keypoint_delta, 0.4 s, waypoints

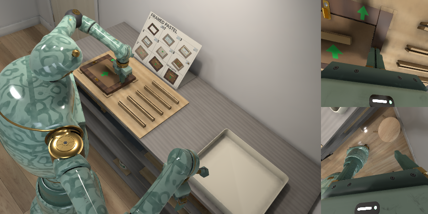R 152 881 373, -1 100 1, 37 1 -93, 110. L -79 1111 1119, 0 100 0, 72 0 -70, 2. Base. Camera 1162, 10 76 64, 99 -13 0

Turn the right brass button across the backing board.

R500500500 L494500504500501509499501490 B500500500
